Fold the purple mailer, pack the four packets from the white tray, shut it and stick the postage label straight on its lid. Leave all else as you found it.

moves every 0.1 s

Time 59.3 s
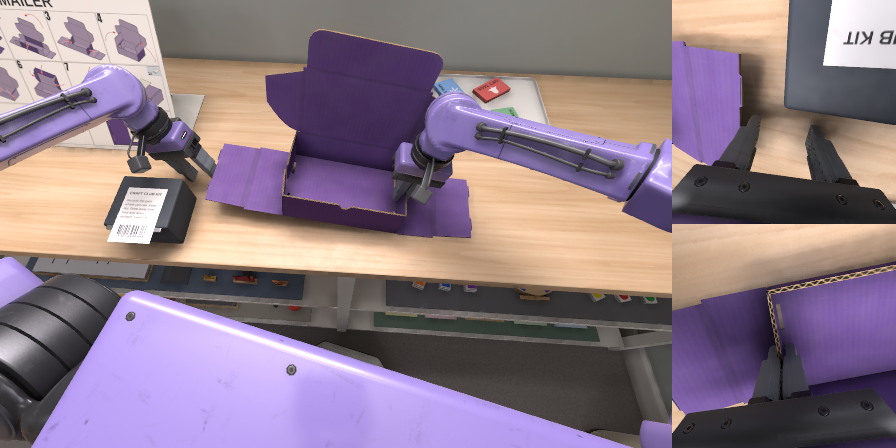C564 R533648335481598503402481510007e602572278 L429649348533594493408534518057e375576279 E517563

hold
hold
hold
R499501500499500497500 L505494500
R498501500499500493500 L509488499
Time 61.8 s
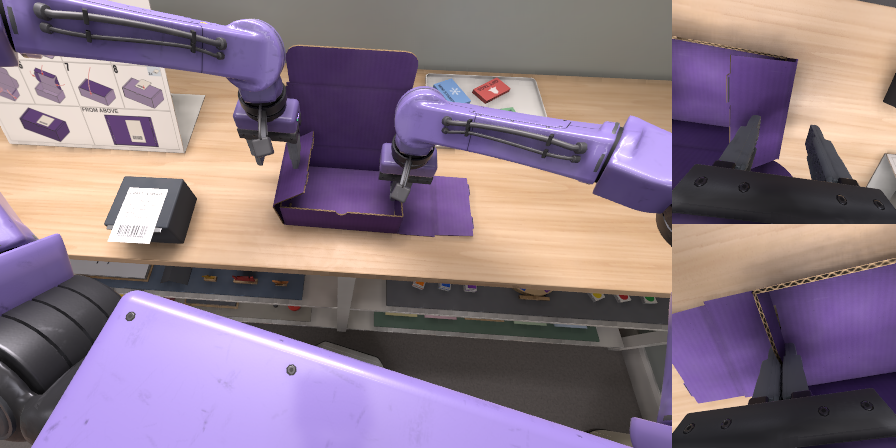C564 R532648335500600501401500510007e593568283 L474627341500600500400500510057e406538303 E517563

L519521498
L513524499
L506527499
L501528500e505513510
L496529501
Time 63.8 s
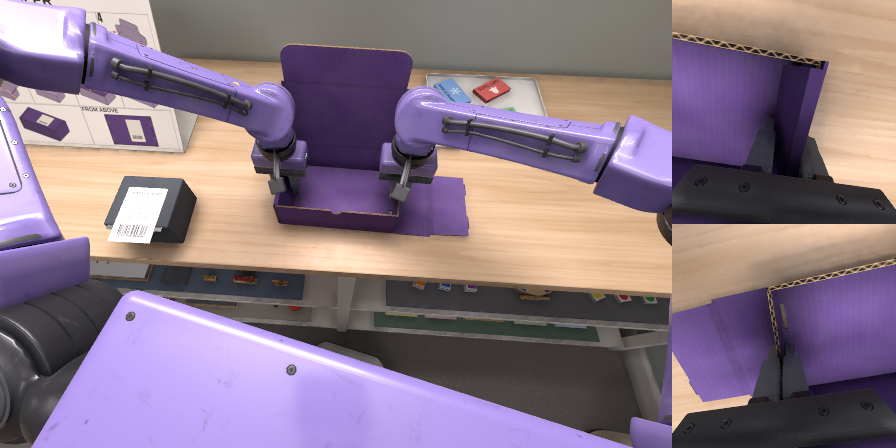C564 R532647335500600501401500510007e593568283 L475651341502600500401502510023e413546312 E517563

hold
L501499500
L501499500501501503500
hold
hold
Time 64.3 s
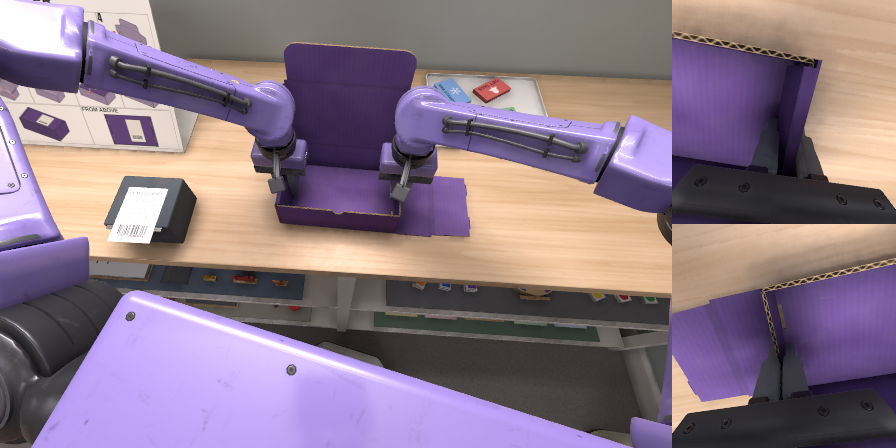C564 R532647335500600501401500510007e593568283 L475650341502600500400502510018e413546311 E517563

hold
L500503500501501502510e502503502
L500505500501501502504
hold
hold
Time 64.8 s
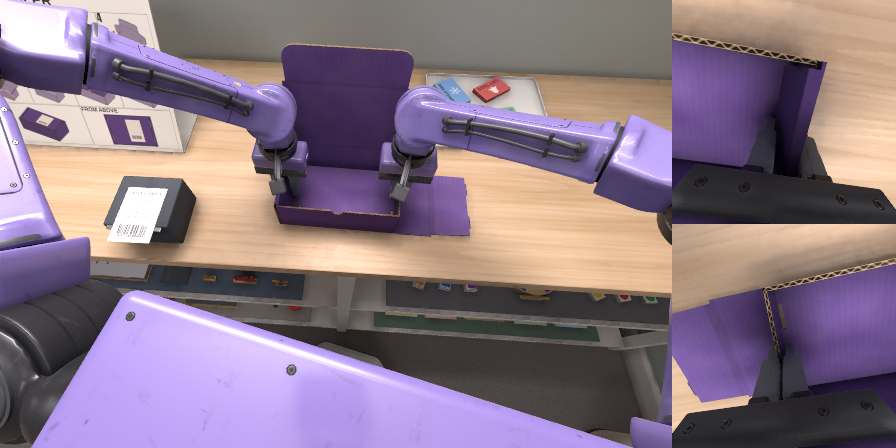C564 R531647335500600501401500510007e593568283 L474651341500600500401500510023e413547312 E517563

hold
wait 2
L500502501500500500490
L500502501500500500490
L500502501500500500490
L501502500500500501491
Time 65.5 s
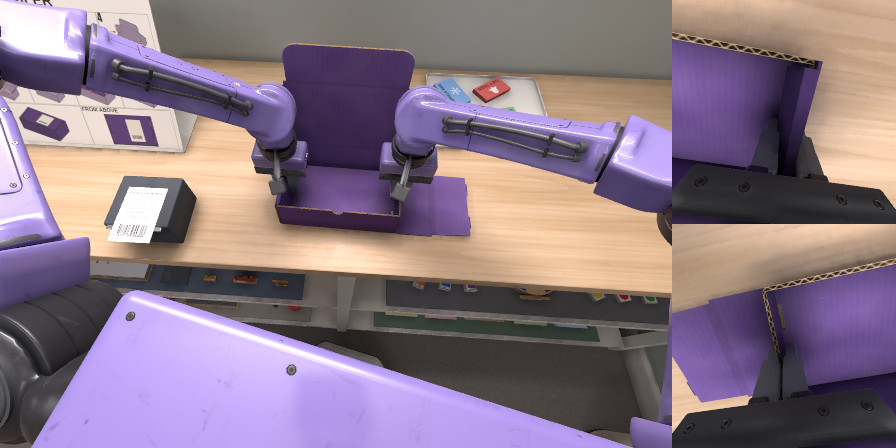C564 R532647335500600501401500510007e593568283 L474651341501600500401501510017e413547312 E517563

L501501500500501501492
L501500500500501501492
L501499500
L501498500
L501497500
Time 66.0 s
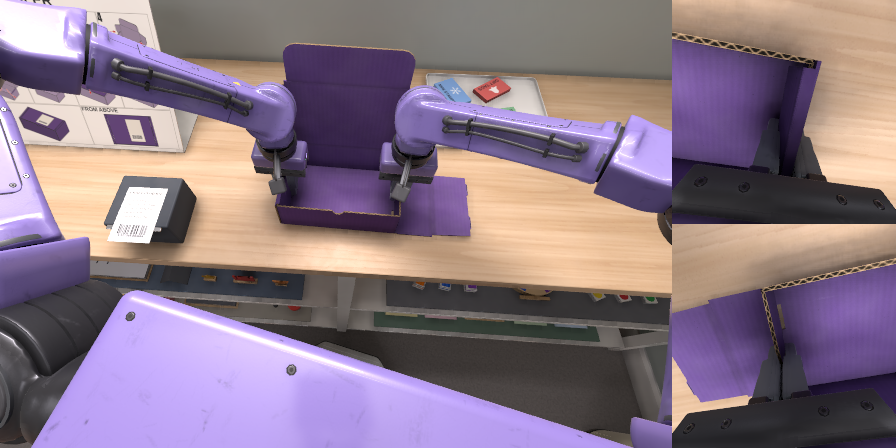C564 R532647335500600501401500510007e593568283 L474651341500600500400500510015e413547312 E517563

hold
hold
hold
hold
L502499504509500498508
L502498508519500497500
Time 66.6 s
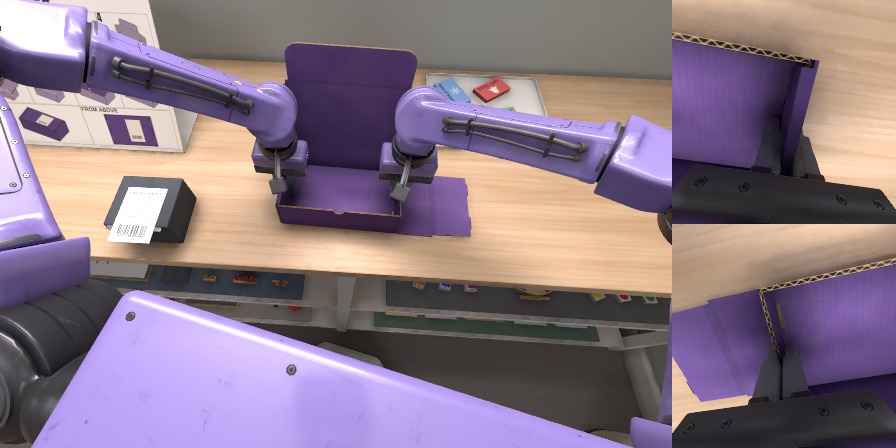C564 R532647335500600501401500510007e593568283 L474650341499600501401499510014e413546312 E517563

L502497512527500497500e497485492
L502496513531501496500e497488493
L502496513532501496500e498495497
L503497512531501496500e498501500
L504500509523501496500
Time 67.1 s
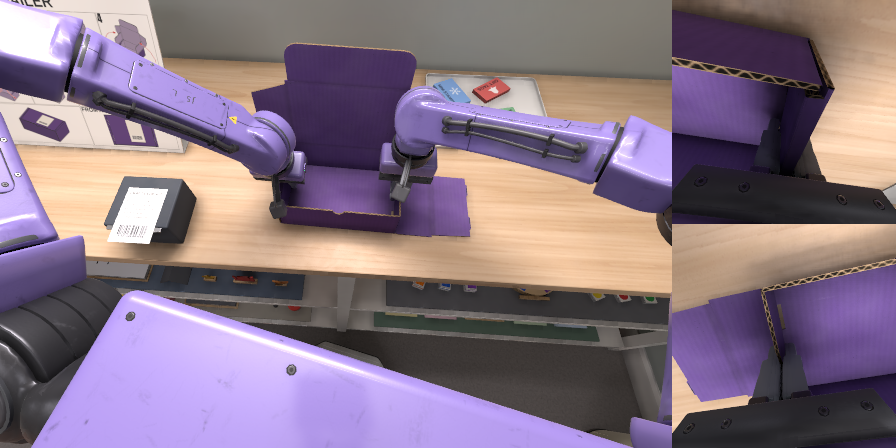C564 R532647335500600501401500510007e593568283 L474650346503593537400499510015e412543310 E517563

L503505505
L503508502
L501512501
L501514500
L500515500500501500500
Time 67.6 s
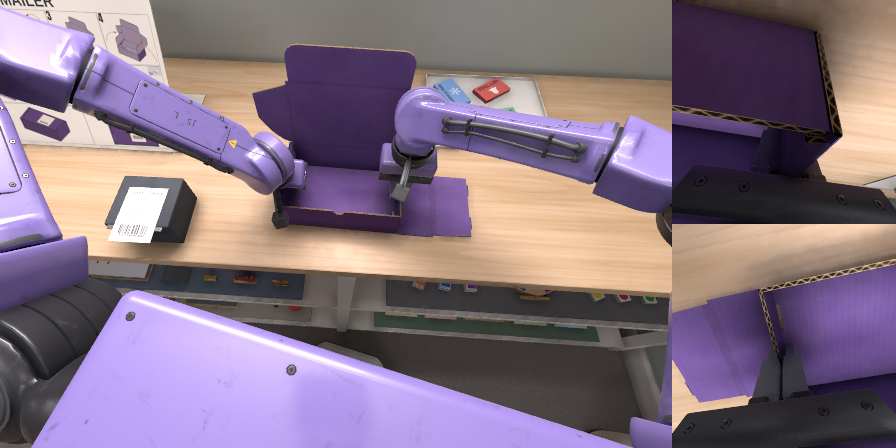C564 R532647335500600501401500510007e593568283 L475651347505588548400500510015e413545311 E517563

L500516500
L500517501
L500517501
L500515501
L500509502
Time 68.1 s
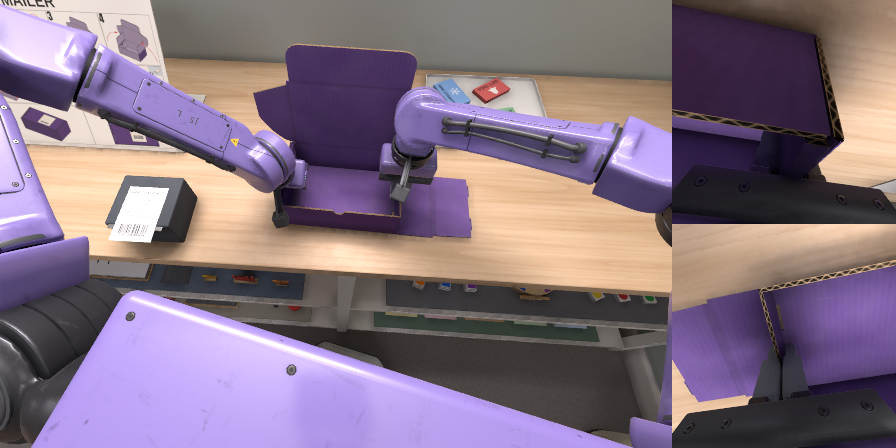C564 R532647336500600501401500510007e593568284 L475652348505589546401500510015e414545312 E517563

L500502502
L500501502
hold
L500501502
hold
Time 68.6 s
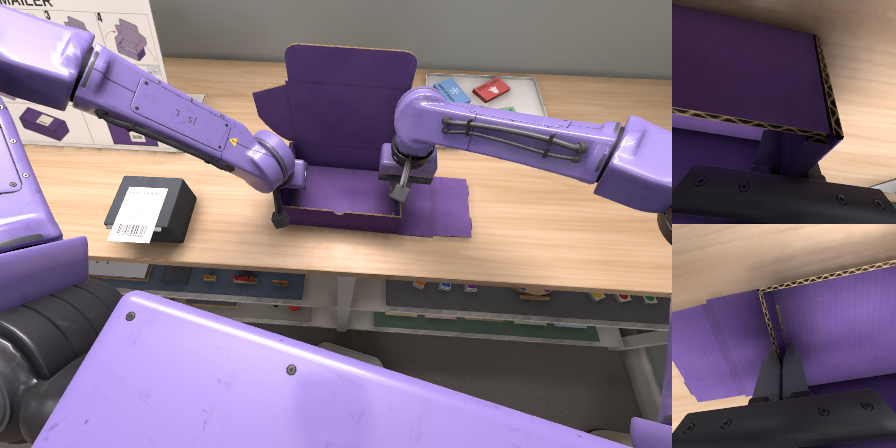C564 R531647335500600501400500510007e593568283 L475651347505589546401500510015e413544311 E517563

hold
hold
L500502497493500501510
L499502493484500503506
L499501489475500503500e506490498
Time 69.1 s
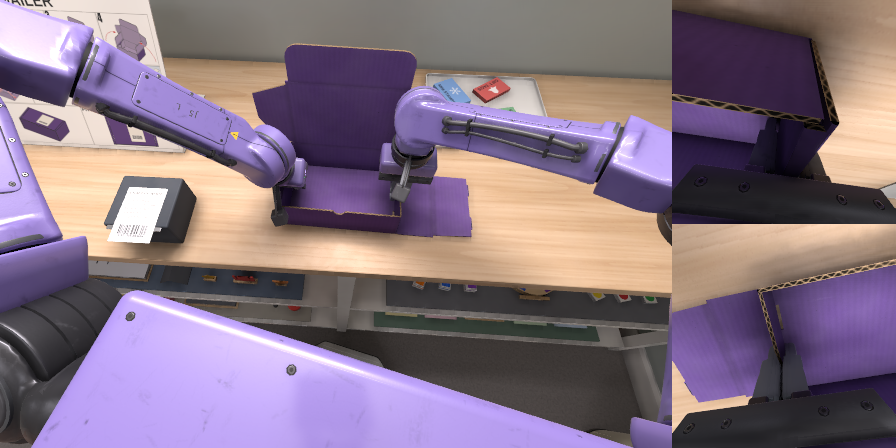C564 R531647335500600501401500510007e593568283 L475652345503592538400499510021e414543311 E517563

L500499488471499503500e504496500
L501497486469499502500e501503502
L501498486470499502500e501509505
L501498489477500501500
hold
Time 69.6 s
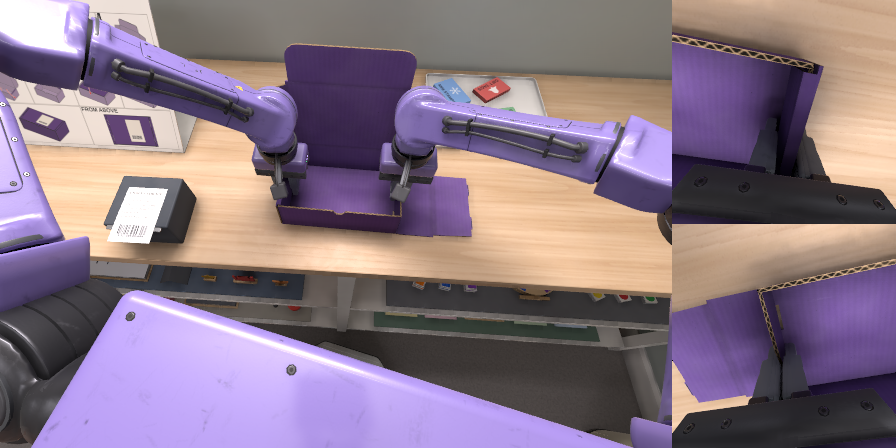C564 R531647335500600501401500510007e593568283 L474651341500600506400499509021e415543311 E517563

hold
hold
hold
hold
L501500500500500500480
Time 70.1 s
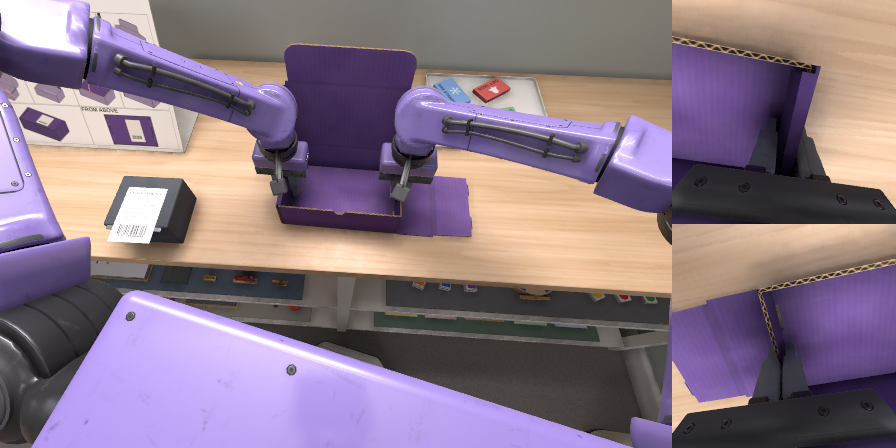C564 R531647335500600501401500510007e593568283 L475651340500600500400500509019e415544312 E517563

hold
hold
hold
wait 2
R500502500500500500540
R500502500500500500540
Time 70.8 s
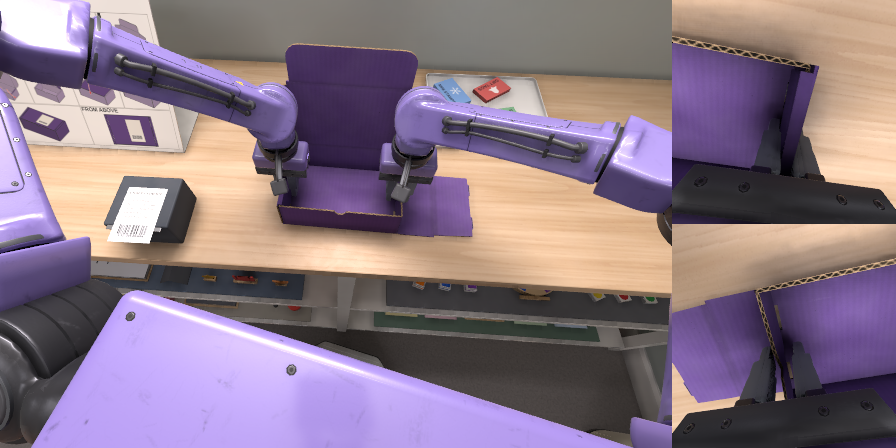C564 R531648335500600501401500510039e593568283 L475651340500600500400500509014e415544312 E517563

R500501500500500500532
hold
L499500500
hold
R500489500
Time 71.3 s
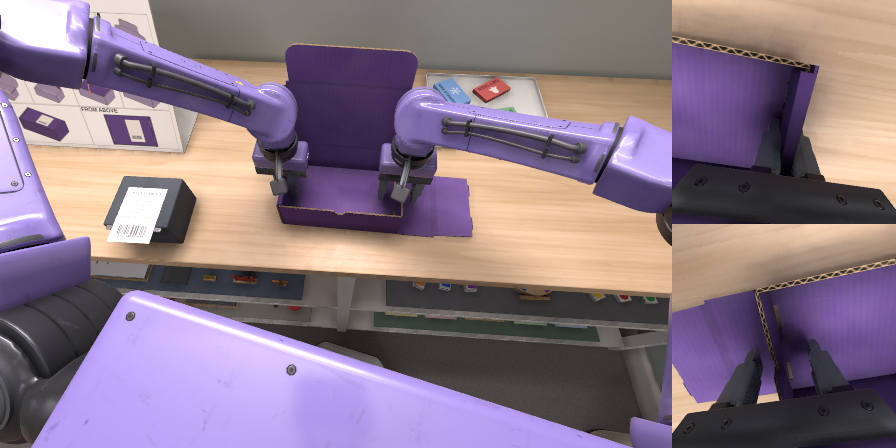C564 R531648335500600501401500510056e593568283 L475651340500600500400500509014e415544311 E517563

R501471500
R506455500500500501500e508477493
R514449498500500502500e517477487
R527457497500500504500e528485481
R542472496500500506500
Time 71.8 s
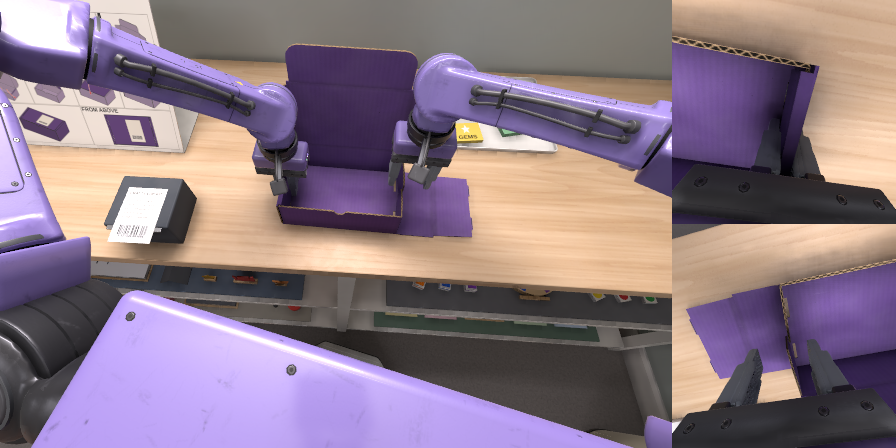C564 R535634335498600501401498510056e597561279 L475651340500600500400500509014e415544311 E517563

R554486495500500508500
R560496495500499509500e547510464 L501500500500500499500
R562500494501499510500e545515462 L501500500500500498500
R563501494501499510500e542514459 L500500500500500497500
R563501494501500509500e537513459 L500500500500500495500
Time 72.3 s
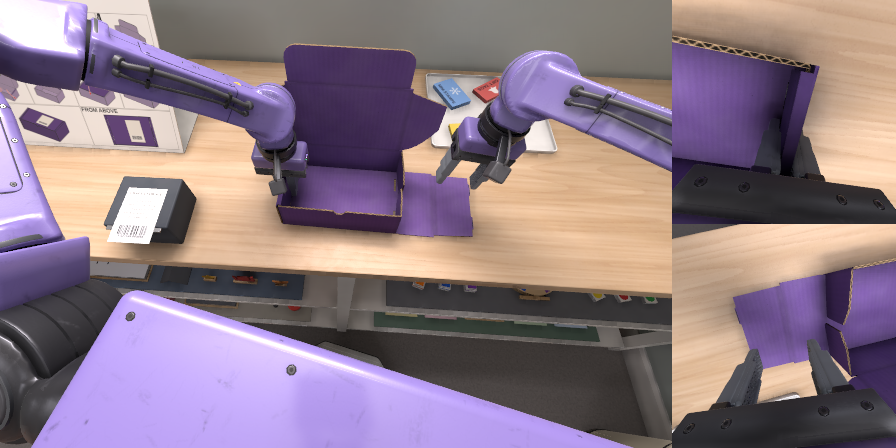C564 R559631333485599502402485509056e614564266 L475651340502600500400502509014e414544311 E517563

R563501493501500509500e531513462 L499500500500500495500
R561504494501500509500e527514463 L499500500500500494500
R559509494501500510500e523515465 L499500500499500494500
R548522495501500510500e517519473 L499500500500500494500
R530538497501500509500e510523485 L500500500500500494500
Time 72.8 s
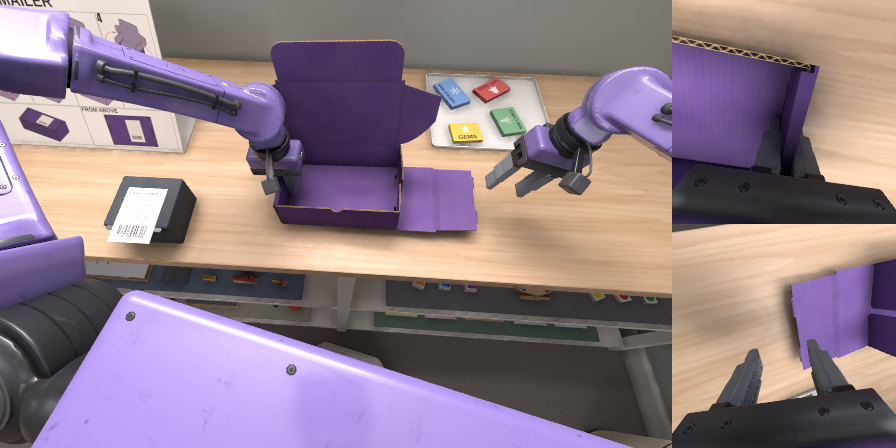C564 R579633331474596503404474509056e625569252 L474651340509600499401509509014e409547310 E517563

R508548499500500507500e502523497 L500500500500500494500
R488549501500500505500e497523505 L499500501499500494500
R479539503501500504500 L499500501
R482524502
R490511501501500501500
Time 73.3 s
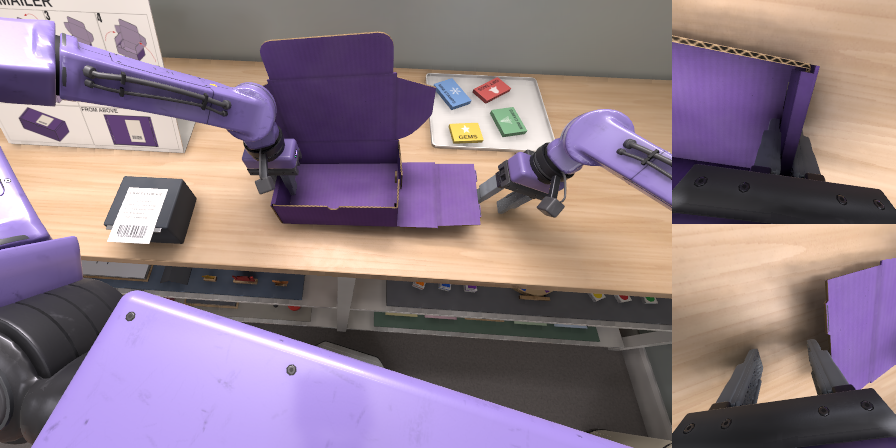C564 R578649331466594503406466508056e625577253 L474651340515599499402515509014e405549308 E517563

L500500499500500499500
hold
hold
L500500500
hold
hold
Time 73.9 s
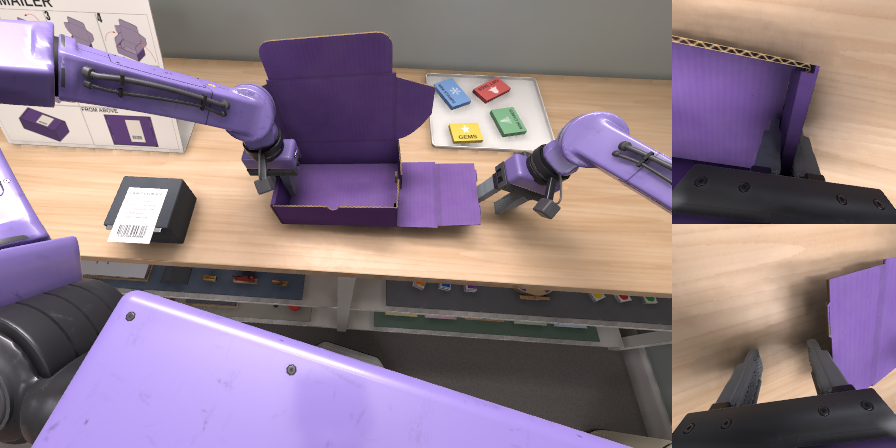C564 R577650331466594503406466508056e624578253 L474651340515599499402515509014e405549308 E517563

R501499499
hold
hold
hold
R496494500 L501500500500500503500
R491488500 L501500500501500506500
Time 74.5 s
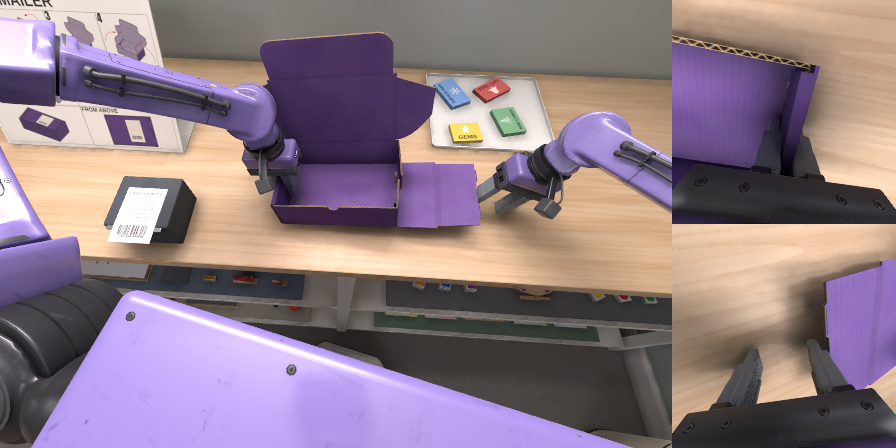C564 R577649331466594503406466508056e624578253 L474651340515599499402515509014e405549308 E517563

R487482501 L501501500501500508500
R486480501 L501500500501500509500
R484480501 L502501500501500509500
R483479501 L502501500501500508500
R480475502499500498500 L501500500501500506500
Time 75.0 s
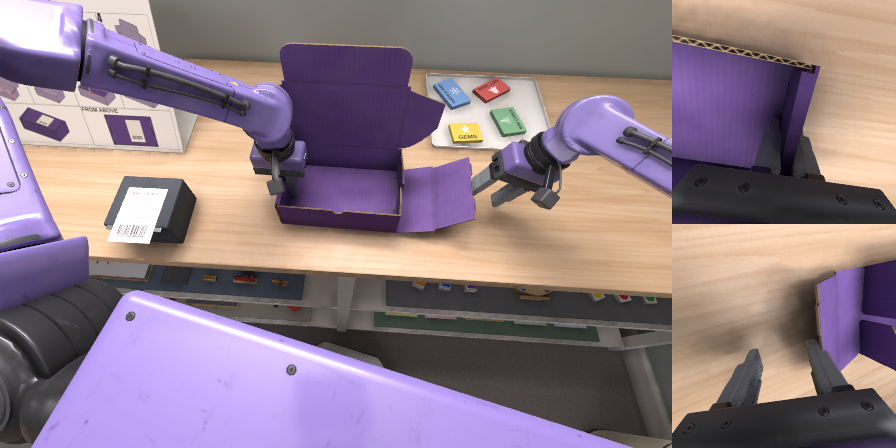C564 R571641331466594504406466508055e624574254 L474651340502600500400502509014e413545311 E517563

R476471502499500496500 L501500500
R471469503499500493500e489483516
R467470503499500491500
R464473503499500489500
R462477503499500488500
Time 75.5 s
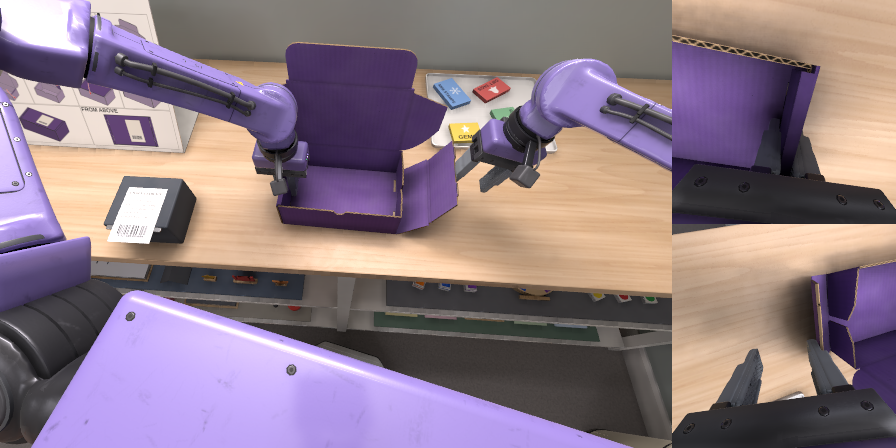C564 R560630332476597503403476509055e619567260 L475651340500600500400500509014e415544312 E517563

R460482503499500486500
R459486504498500485500e464476533
R458489504498499483500e458478535
R458493504498500484500e456482533
R461499504499500488500
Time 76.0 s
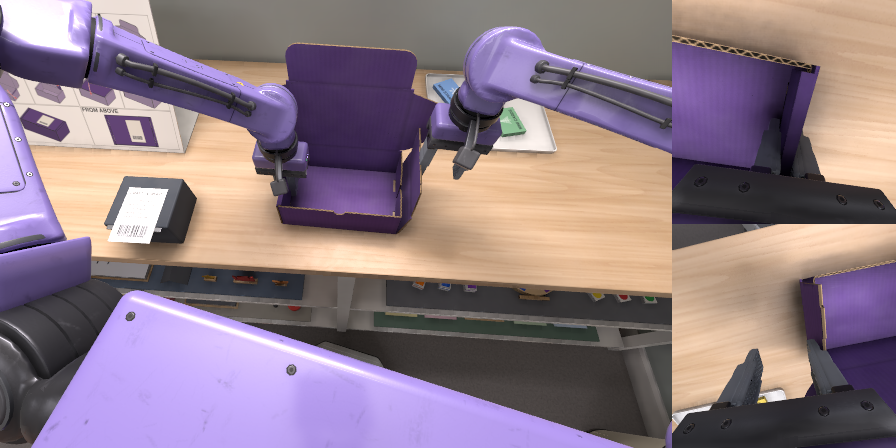C564 R545624334495600501401495509055e606558273 L475651340500600500400500509014e415544312 E517563

R465505503
R470510503
R473511503
R475513502
R476516502
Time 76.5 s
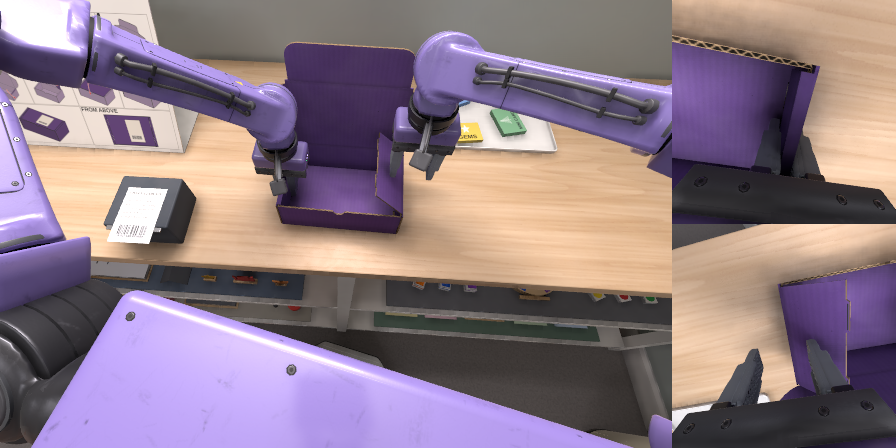C564 R534627335500600500400500509055e595556279 L474651340500600500400500509014e415544311 E517563

R479520502e485511511
R484523501e490515509
R491526501e494517507
R498528500e499517504
R503529500500499500500e500516503
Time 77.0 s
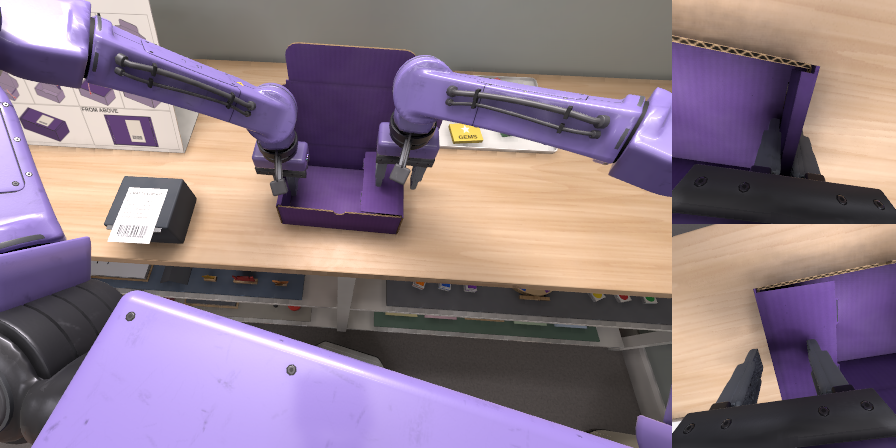C564 R529636335500600500400500509055e591561282 L475651340500600500400500509014e415544311 E517563

R506529499e503516501
R509529499
R510529499
R508530499
R506529500
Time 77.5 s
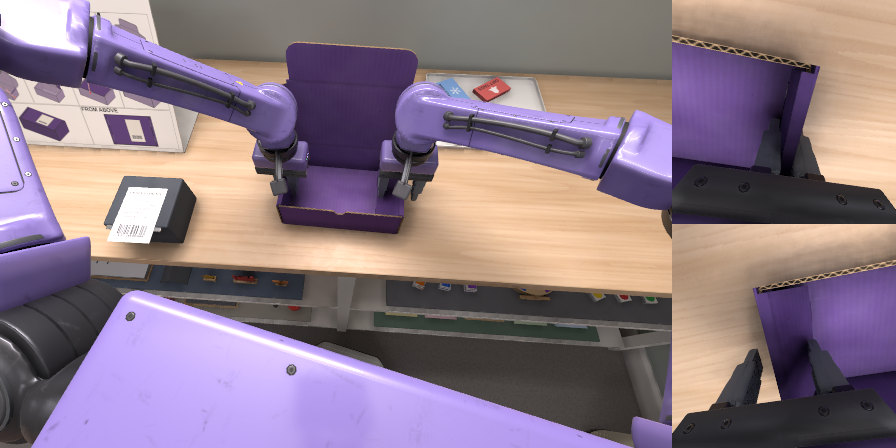C564 R531647335500600500400500508056e593566283 L475651340500600500400500509014e415544311 E517563

R504522500
hold
hold
hold
hold
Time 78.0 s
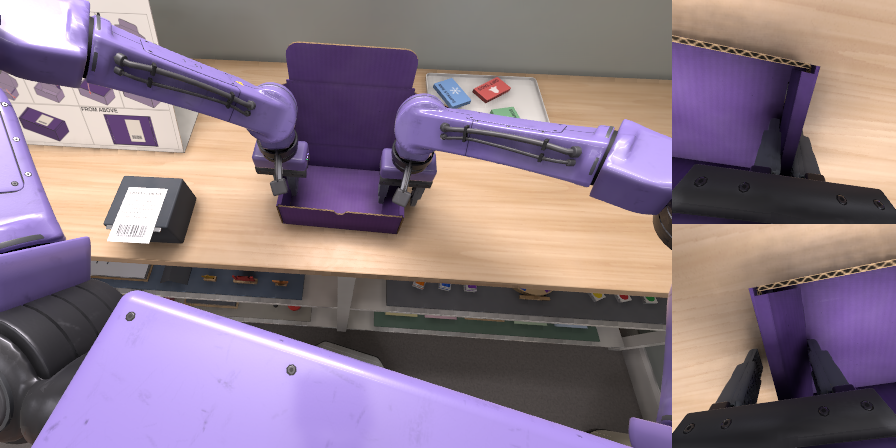C564 R532651335500600500400500509056e592569283 L475651340500600500400500509014e415544311 E517563

R501501500500500500460
R500501500500500500460
R501500500500500500460
R505500500500500498471
R503499500500500498500
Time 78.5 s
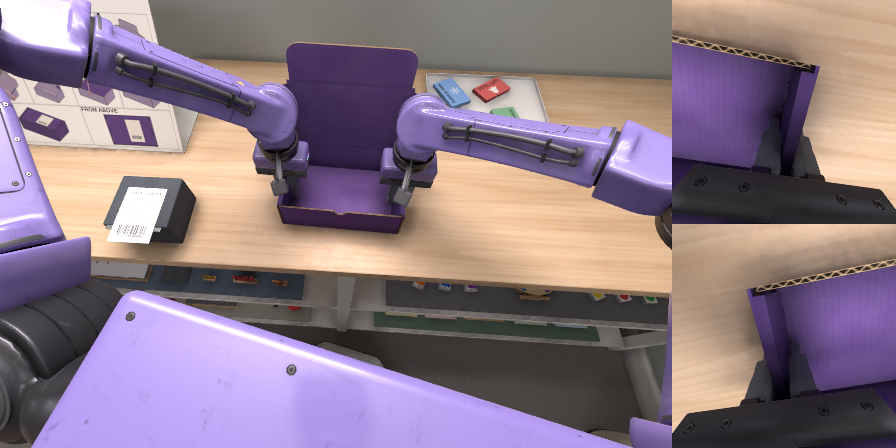C564 R532651335498600500400498509017e593569283 L475651340500600500400500509014e415544312 E517563

R501498500
hold
hold
hold
hold
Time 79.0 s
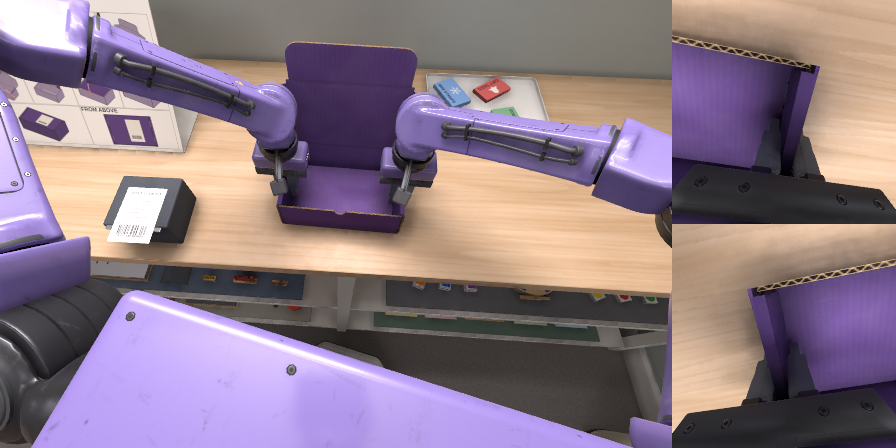C564 R532650335499600500400499509015e592568283 L475651340501600500400501509014e415544311 E517563

R501502500500500499510
R501503500500500499504
R500504500e499505501
hold
hold
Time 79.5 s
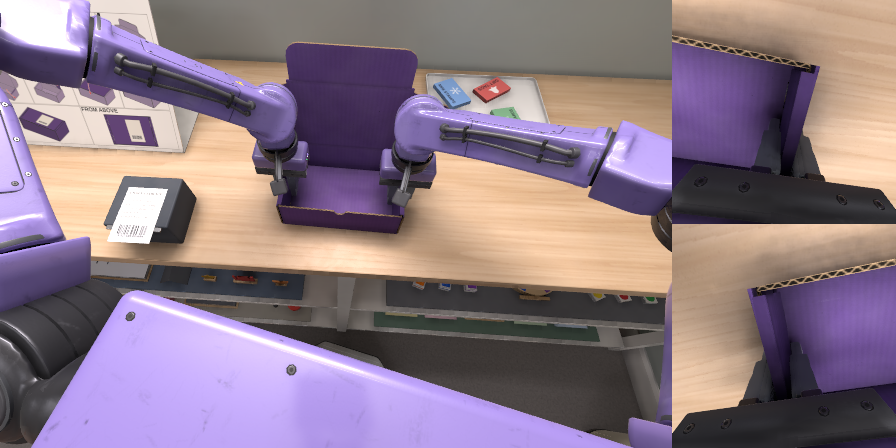C564 R532651335500600500400500509019e592569283 L475651340500600500400500509014e415544311 E517563

hold
hold
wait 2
R500499499500500500481
hold
R501500500
